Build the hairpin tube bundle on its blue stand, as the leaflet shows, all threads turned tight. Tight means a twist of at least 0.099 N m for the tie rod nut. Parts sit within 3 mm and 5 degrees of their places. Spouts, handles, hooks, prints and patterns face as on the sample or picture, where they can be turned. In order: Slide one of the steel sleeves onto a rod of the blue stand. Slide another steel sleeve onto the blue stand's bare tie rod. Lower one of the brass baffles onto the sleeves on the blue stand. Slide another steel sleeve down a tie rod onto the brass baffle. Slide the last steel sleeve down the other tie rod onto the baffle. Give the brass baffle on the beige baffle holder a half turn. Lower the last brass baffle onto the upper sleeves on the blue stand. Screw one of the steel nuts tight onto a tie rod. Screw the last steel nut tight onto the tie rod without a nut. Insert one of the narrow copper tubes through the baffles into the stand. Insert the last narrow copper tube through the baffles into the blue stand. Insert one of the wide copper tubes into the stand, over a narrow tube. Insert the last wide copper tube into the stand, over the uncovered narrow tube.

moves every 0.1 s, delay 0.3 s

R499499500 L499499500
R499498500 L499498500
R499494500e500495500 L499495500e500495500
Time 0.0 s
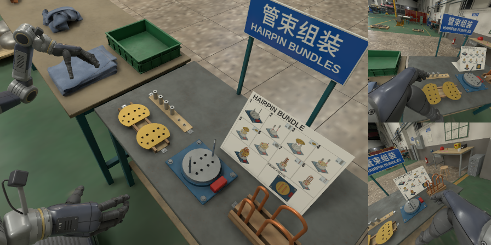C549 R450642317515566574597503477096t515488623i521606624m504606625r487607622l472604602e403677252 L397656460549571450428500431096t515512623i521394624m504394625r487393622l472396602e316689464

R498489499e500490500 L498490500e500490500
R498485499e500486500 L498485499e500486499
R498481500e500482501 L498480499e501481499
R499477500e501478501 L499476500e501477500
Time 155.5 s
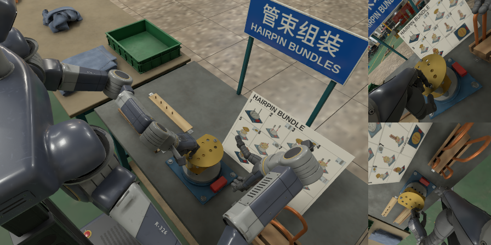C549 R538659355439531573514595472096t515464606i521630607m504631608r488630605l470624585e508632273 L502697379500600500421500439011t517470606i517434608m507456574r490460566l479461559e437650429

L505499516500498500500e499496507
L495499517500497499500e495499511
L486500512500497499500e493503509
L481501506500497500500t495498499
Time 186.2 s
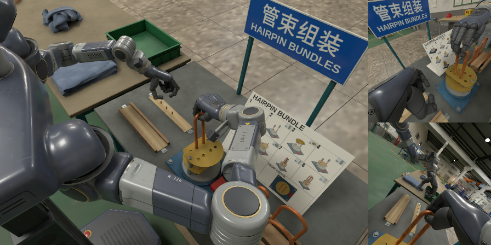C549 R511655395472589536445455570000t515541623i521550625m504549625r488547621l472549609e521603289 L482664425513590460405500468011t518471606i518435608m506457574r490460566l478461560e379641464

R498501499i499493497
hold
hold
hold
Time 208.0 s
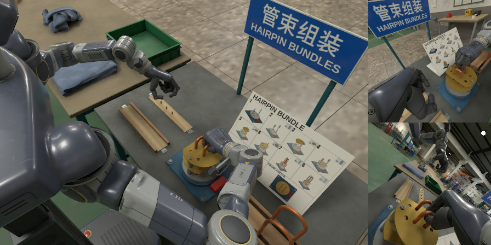C549 R520687386480590539452457576000t516540624i521549625m504550624r488547621l473549610e518621284 L483664425513590460405500468011t518471606i518435608m506457574r490460566l478461560e380641464

Rt501503499i500498499
R499498499t500499500i500501500m500501500r500501500l500501500
R499497499t500498500i500502501m500503500r500503500l500502500
R499497500t501498500i500507502m500504500r500504500l500504500
R499496500t501497500i500506501m500505500r500505500l499505500
R499487499t500487500i500516500m500512501r500514501l499515500
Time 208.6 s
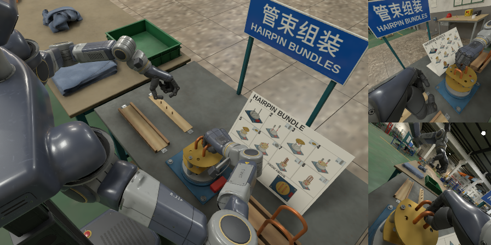C549 R520687386480590539452457576000t515538624i521549625m504550624r488547621l473549610e518621284 L483664425513590460405500468011t518471606i518435608m506457574r490460566l478461560e380641464

R500476498t499479500i500518500m500514501r500518501l499518500
R504471490501505500500t499480499m500513501r500513500l500517500
R510473480500510500500t500486499i500509499m500509501r500509499l500511500
R516481472500514500500t500501500i500503499r500506499
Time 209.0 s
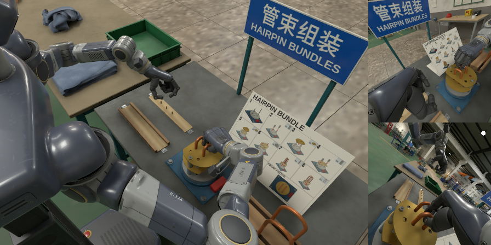C549 R521684386480590539452457576011t516531624i521556627m504558624r488555622l472556610e518620284 L483664425513590460405500468011t518471606i518435608m506457574r490460566l478461560e380641464

R519490467500517500500t500508500m500502500r500504500
R520495464500519501500
R521496464501519501500
R521496465500518501500
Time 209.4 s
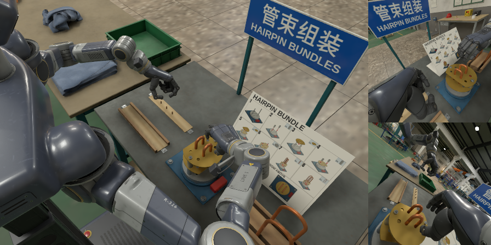C549 R525673379486590541463457582044t515512624i521572626m504572626r488571621l472574610e513612273 L482664425514590460405500468011t518471606i518435608m506457574r490460566l478461560e380641464

R520495466500518500500
R521495466500519500500t500501501
R521495465500519501500
R521495465500519501500
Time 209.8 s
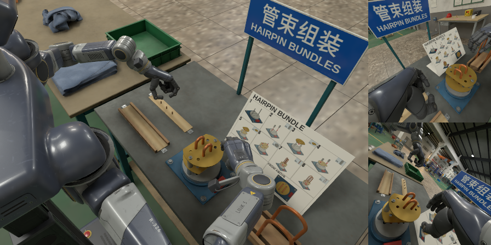C549 R536671363497590544488456589036t515520624i521572626m504572625r488573622l472575610e501610260 L483664425513590460405500468011t518471606i518435608m506457574r490460566l478461560e380641464

R520495466500518500500
R520496466500518500500
R521497466500519500500
R521499466499519500500
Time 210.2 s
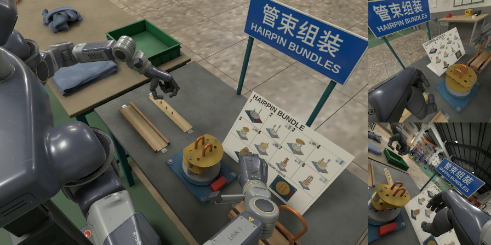C549 R546669348509590543515456588036t515521625i521572626m504572625r488573622l472575610e490607251 L482664425513590460405500468011t518471606i518435608m506457574r490460566l478461560e380641464

R521500466499519500500
R521502466500519500500
R520505467500518501500
R519507469500517501500
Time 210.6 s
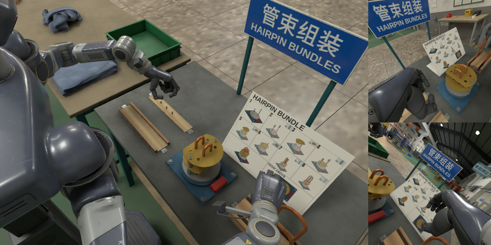C549 R556668333520590539540456581035t515521625i521572626m504572625r488573622l472575610e482605247 L483664425513590460405500468011t518471606i518435608m506457574r490460566l478461560e380641464

R518507471500516500500
R513505478500513500500
R508503486500508500500
R503501493500504499500
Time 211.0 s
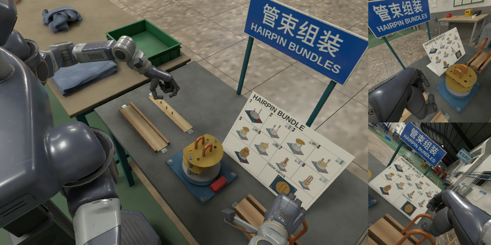C549 R566670318529590532561457566035t515521625i521572626m504572625r488573622l472575610e478605245 L483664425513590460405500468011t518471606i518435608m506457574r490460566l478461560e380641464

hold
hold
hold
hold
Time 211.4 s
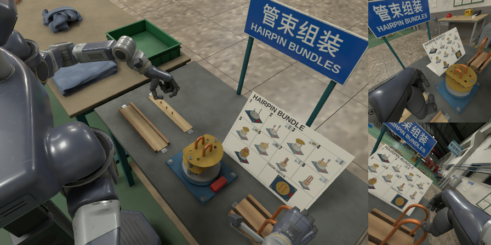C549 R571673311533590528569456557035t515521625i521572626m504572625r488573622l472575610e476606244 L483664425513590460405500468011t518471606i518435608m506457574r490460566l478461560e380641464

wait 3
R498506501t500506500i500495500m500495500r500495500l500496499
R498514501499500500500
R498518500t500506500i500494500m500495500r500495500l500495500
R498519500t500506500i500494500m500495500r500495500l500495500
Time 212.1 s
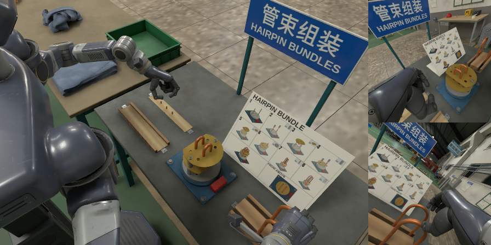C549 R571673311534590528569456557035t515522625i521572626m504572625r488572622l472575610e476607244 L483664425513590460405500468011t518471606i518435608m506457574r490460566l478461560e380641464

R498517500500500501500t500505500i500494500m500495500r500495500l500495500
R498513500t500505500i500494500m500495500r500495500l500495500
R498506501t500506500i500494500m500495500r500495500l500495500
R498501500t500506500i500494500m500495500r500495500l500495500
